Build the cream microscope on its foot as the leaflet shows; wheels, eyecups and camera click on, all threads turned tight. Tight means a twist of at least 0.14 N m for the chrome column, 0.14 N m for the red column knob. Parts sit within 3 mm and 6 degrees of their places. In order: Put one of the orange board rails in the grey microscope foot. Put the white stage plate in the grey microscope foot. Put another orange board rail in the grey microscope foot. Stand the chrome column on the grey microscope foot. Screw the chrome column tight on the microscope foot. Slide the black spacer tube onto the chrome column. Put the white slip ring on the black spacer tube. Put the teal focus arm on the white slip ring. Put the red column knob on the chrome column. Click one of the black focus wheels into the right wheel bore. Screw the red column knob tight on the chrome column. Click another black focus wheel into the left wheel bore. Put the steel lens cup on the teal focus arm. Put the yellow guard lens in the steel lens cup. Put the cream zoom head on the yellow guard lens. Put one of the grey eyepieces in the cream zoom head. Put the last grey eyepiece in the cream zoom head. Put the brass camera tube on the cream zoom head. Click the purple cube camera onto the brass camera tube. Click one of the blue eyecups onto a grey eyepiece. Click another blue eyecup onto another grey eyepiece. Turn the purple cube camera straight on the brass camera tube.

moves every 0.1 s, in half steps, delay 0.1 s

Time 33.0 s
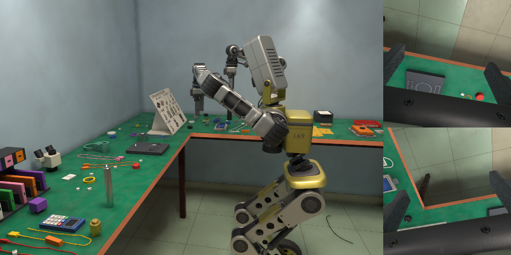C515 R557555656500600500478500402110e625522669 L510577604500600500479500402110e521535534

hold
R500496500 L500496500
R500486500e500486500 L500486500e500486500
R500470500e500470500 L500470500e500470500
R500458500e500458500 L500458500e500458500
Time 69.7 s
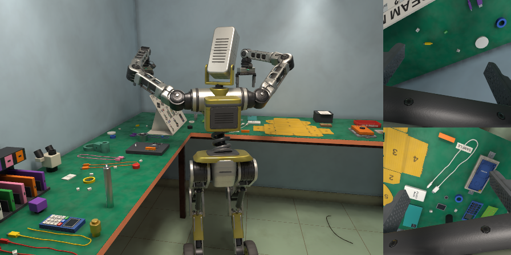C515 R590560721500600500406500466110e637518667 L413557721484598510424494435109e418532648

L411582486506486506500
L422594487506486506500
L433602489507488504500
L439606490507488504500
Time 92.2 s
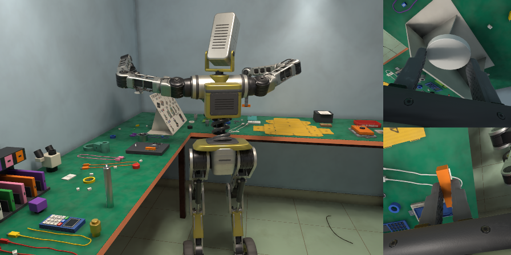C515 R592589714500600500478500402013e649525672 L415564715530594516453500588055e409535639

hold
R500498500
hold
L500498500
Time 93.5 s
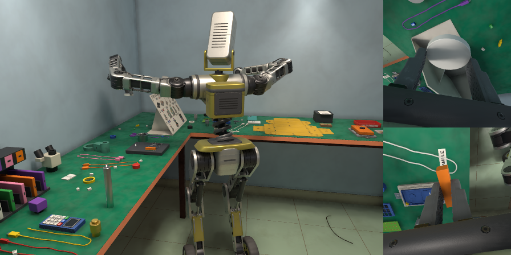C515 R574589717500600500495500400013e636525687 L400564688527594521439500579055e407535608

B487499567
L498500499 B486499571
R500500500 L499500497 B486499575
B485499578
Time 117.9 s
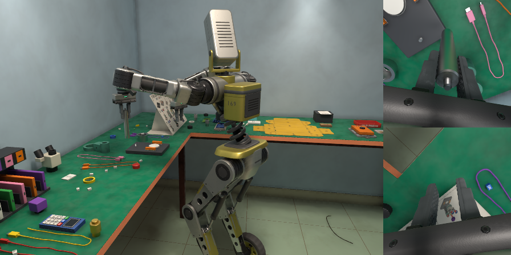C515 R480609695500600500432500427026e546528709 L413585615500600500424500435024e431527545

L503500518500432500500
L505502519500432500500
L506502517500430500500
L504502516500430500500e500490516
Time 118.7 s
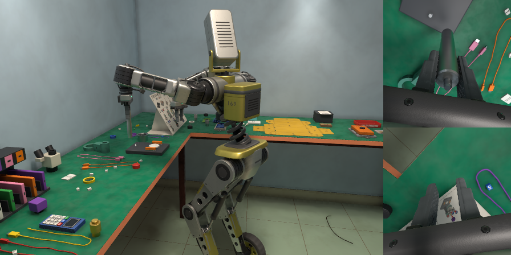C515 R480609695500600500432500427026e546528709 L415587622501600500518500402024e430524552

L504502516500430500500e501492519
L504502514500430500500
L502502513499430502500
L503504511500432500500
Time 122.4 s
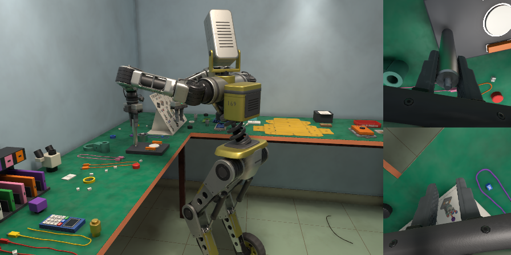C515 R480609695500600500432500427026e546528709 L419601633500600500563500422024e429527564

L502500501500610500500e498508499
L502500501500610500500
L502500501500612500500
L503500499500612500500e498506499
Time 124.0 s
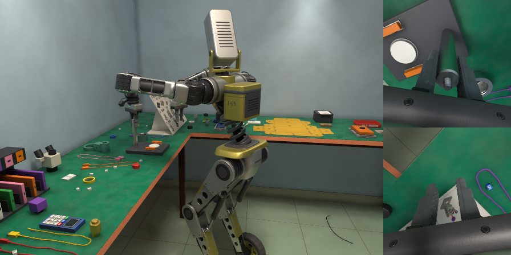C515 R480609695500600500432500427026e546528709 L420602633500600500449500586024e427534562

L500500496500612500500e499502497
L500500496500612500500
L499500497500612500500
L499500497500612500500e500502500
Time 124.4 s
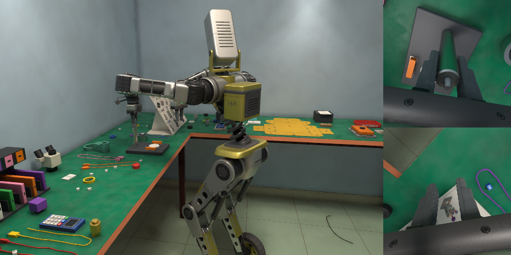C515 R480609695500600500432500427026e546528709 L420602633500600500529500596024e427536562

L499500497500610500500
L499500497500610500500
L499500497500604500500
L500500500500566500500
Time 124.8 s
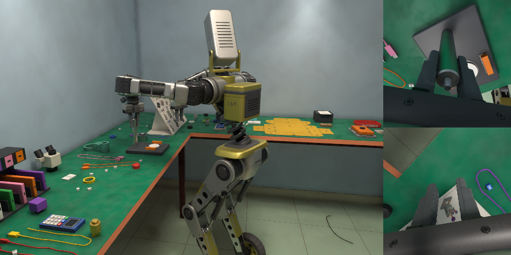C515 R480609695500600500432500427026e546528709 L420602633500600500589500546024e427537561

L500500500500524500500
hold
hold
L502500501500500500510
hold
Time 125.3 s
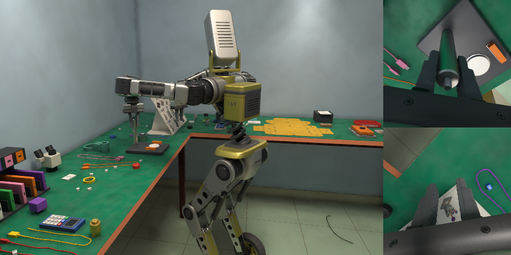C515 R480609695500600500432500427026e546528709 L420602633500600500593500536024e427537562

hold
L500498500500492500500e501492503
L500498500500452500500e501492503
L499500502500410500500
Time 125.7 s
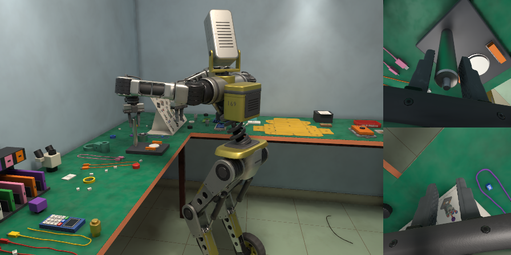C515 R480609695500600500432500427026e546528709 L420601633500600500591500542034e427536562

L500502500500388500500e501494503
L500500500500384500500
L502498501500384500500
L500500500500382500500e501494503
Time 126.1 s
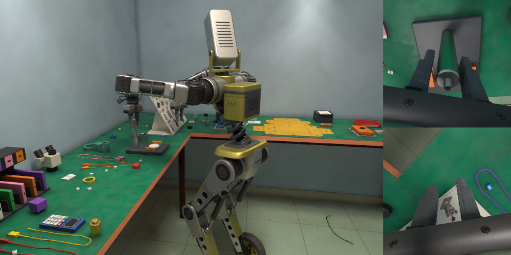C515 R480609695500600500432500427026e546528709 L420601633500600500532500595034e427535562

L500500500500382500500
L500500500500384500500
L500500500500384500500e502490501
L500500500500384500500
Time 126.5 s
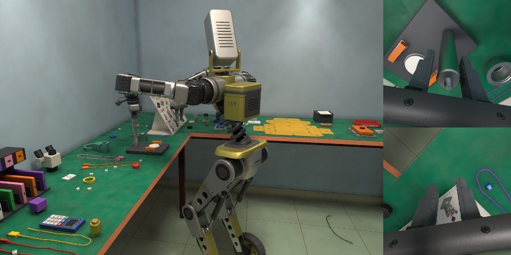C515 R480609695500600500432500427026e546528709 L420602633500600500449500586034e427534562

L500500500500384500500
L500500500500382500500e502490501
L500500500500382500500
L500498500500384500500
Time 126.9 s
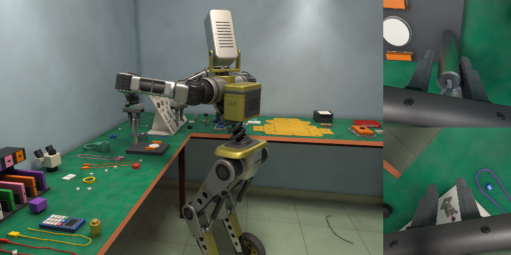C515 R480609695500600500432500427026e546528709 L420601633500600500401500517034e428532563

L500500500500384500500e502492501
L500500500500382500500
L500500500500382500500
L500500500500384500500e502492501
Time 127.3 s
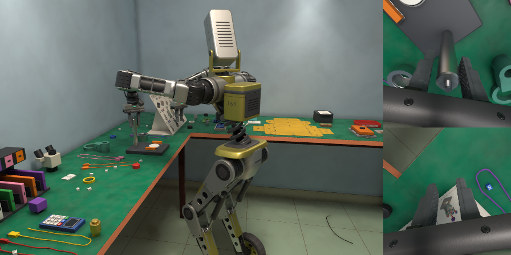C515 R480609695500600500432500427026e546528709 L420601633500600500423500436034e428531563

L500500500500384500500
L500500500500384500500e502488504
L500500500500384500500
L500500500500384500500e503488502
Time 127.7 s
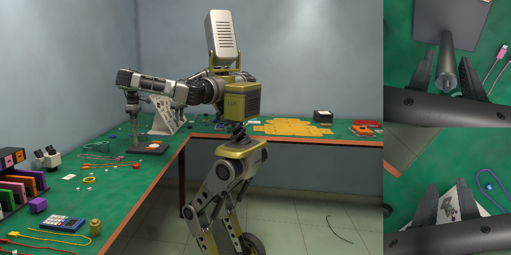C515 R480609695500600500432500427026e546528709 L420601633500600500498500400034e428529564

L500500500500382500500
L500500500502390501485
L500500500502432501500
L501500498500474500500
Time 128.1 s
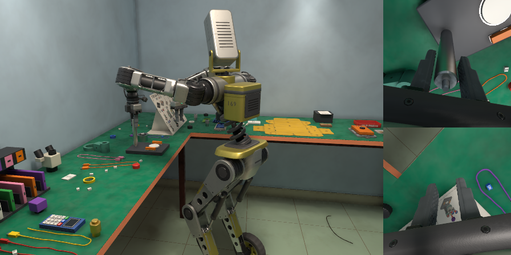C515 R480609695500600500432500427026e546528709 L420601633500600500571500429024e429527564

hold
L501500498500500500494
hold
L502500497500510500500e502492501
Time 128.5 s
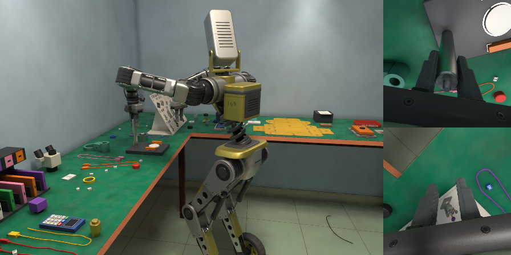C515 R480609695500600500432500427026e546528709 L420601633500600500575500433024e429527564

L502500497500550500500
L502500497500594500500
L501500498500616500500
L501500498500620500500e498508496
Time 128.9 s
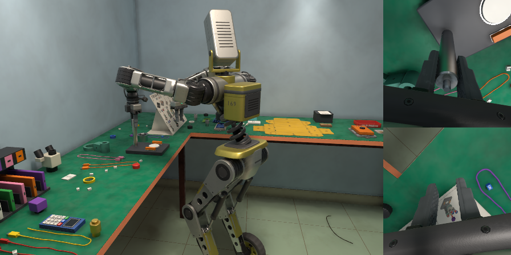C515 R480609695500600500432500427026e546528709 L420601633500600500538500408024e428529564

L501500498500620500500
L501500498498618499500
L501500498498618499500e498510499
L501500498500618500500
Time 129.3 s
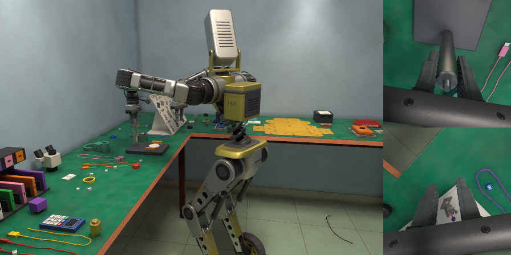C515 R480609695500600500432500427026e546528709 L420601633500600500453500412024e428531563

L500500500500618500500e499506502
L502500501500618500500
L502500501500618500500
L502500501500618500500e499504502
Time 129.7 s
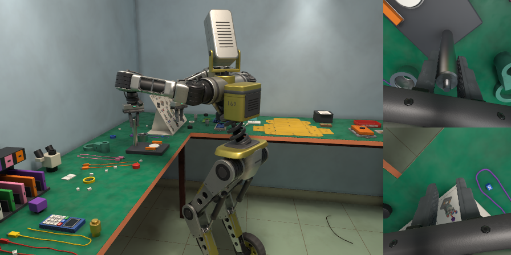C515 R480609695500600500432500427026e546528709 L420602633500600500402500479024e428533562

L502500501500618500500
L502500501500618500500
L504500500500618500500e499506502
L504500500500618500500
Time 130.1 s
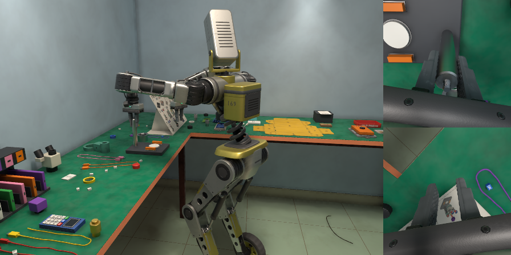C515 R480609695500600500432500427026e546528709 L419602633500600500421500561024e427534562

L504500500500618500500
L504500500500618500500e499506502
L504500500500618500500
L505500499500618500500e499504502
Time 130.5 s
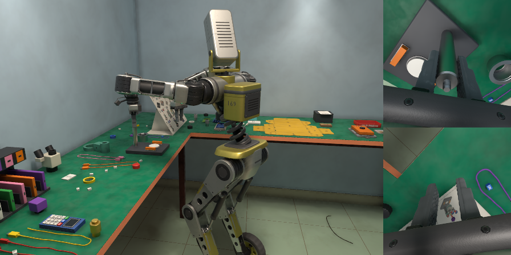C515 R480609695500600500432500427026e546528709 L419602633500600500496500600024e427535562

L505500499500618500500
L505500499500618500500e500500500
L505500499500618500500
L504500498500610500500
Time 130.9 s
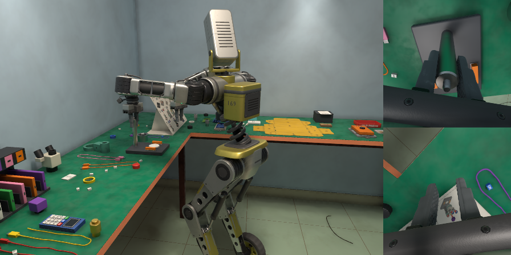C515 R480609695500600500432500427026e546528709 L419602633500600500573500568024e427536562

L504500498500570500500
L504500498500526500500
hold
L504500498500500500500
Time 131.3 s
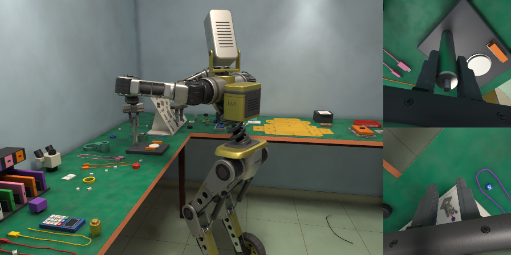C515 R480609695500600500432500427026e546528709 L419602633500600500595500532024e427537562

L504500498500500500510
hold
hold
hold
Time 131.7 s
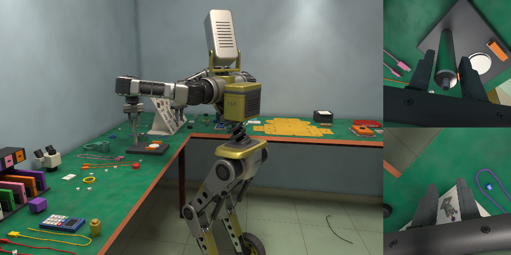C515 R480609695500600500432500427026e546528709 L420602633500600500595500532034e427537562

hold
hold
L500500500500492500500
L500500500500452500500e501492503
L500500500500408500500
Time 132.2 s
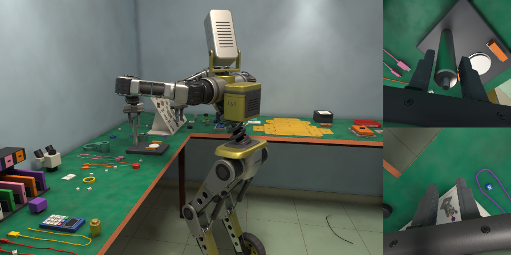C515 R480609695500600500432500427026e546528709 L420602633500600500593500538034e427536562

L499500502500386500500
L500502500500382500500e501494503
L500500500500382500500
L500498500500382500500
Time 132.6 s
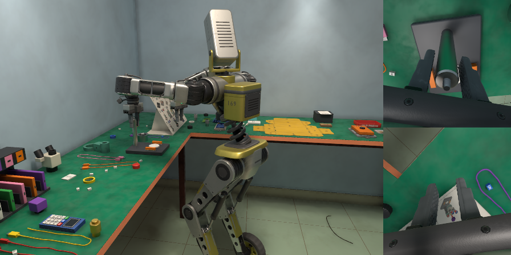C515 R480609695500600500432500427026e546528709 L420602633500600500535500594034e427535562

L500500500500382500500e501496503
L500502500500382500500
L500500500500384500500e502490501
L500500500500384500500
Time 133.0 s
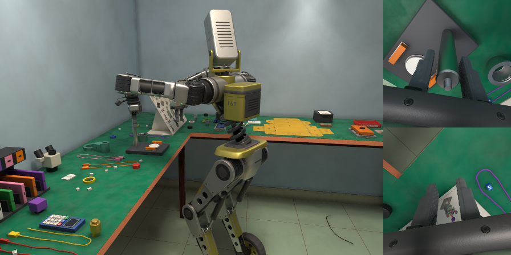C515 R480609695500600500432500427026e546528709 L420602633500600500451500587034e427534562

L500500500500382500500
L500500500500382500500e501494503
L500500500500382500500
L500498500500382500500e502486504
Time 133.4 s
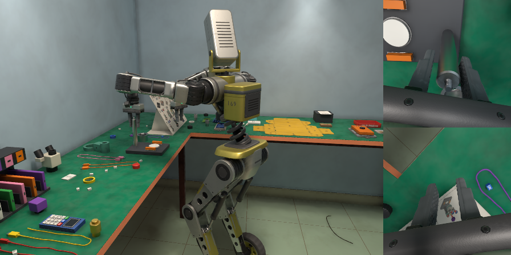C515 R480609695500600500432500427026e546528709 L420602633500600500402500519034e428533563

L500500500500382500500
L500500500500382500500
L500500500500382500500e502492501
L500500500500382500500
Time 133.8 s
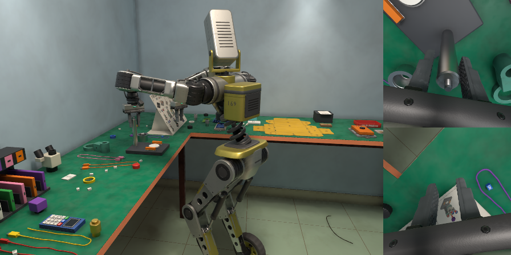C515 R480609695500600500432500427026e546528709 L420602633500600500422500437034e428531563

L502500501500382500500
L500500500500382500500e502492501
L500500500500382500500
L500498500500382500500e503486502
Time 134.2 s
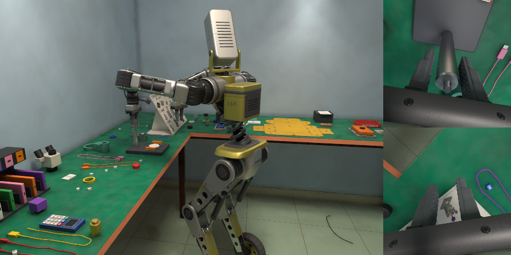C515 R480609695500600500432500427026e546528709 L420602633500600500498500400034e428529564

L500500500500384500500
L500500500500392500485
L500500500500430500500e502492501
hold
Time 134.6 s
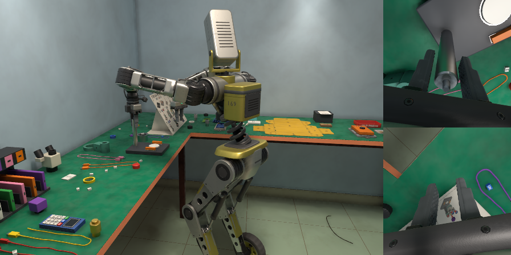C515 R480609695500600500432500427026e546528709 L420602633500600500571500429024e429527564

L501500498500496500500
hold
L501500498500500500494
L501500498500508500500
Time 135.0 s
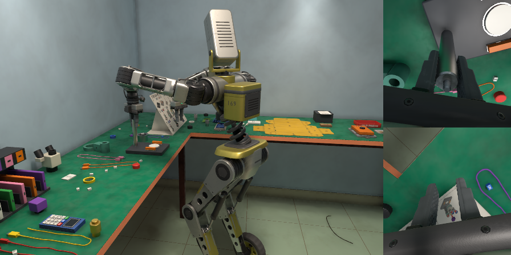C515 R480609695500600500432500427026e546528709 L420602633500600500574500433024e429527564

L501500498500548500500
L501500498500592500500
L501500498500614500500e499504497
L501500498500618500500
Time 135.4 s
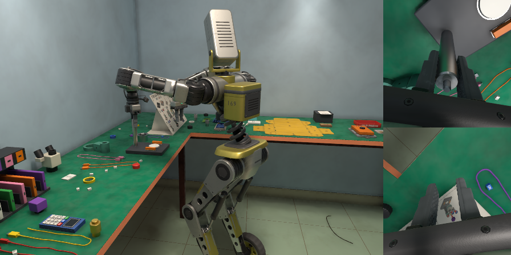C515 R480609695500600500432500427026e546528709 L420602633500600500528500404024e428529564

L500500500500618500500
L500500500500618500500
L500500500500618500500e498508499
L500500500500618500500
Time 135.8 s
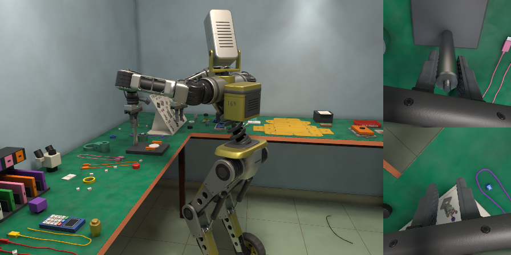C515 R480609695500600500432500427026e546528709 L420602633500600500444500417024e428531563

L502500501500618500500e499504497
L502500501500618500500
L502500501500618500500
L502500501500618500500e499506502
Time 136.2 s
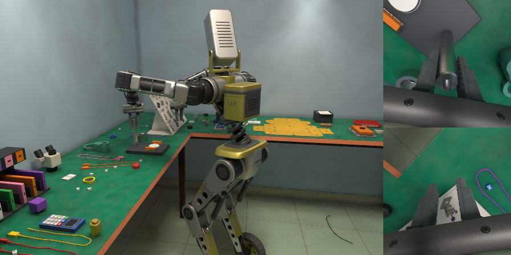C515 R480609695500600500432500427026e546528709 L419602633500600500401500489024e428533562

L503500502500618500500
L503500502500618500500
L503500502500618500500e499504502
L503500502498618499500
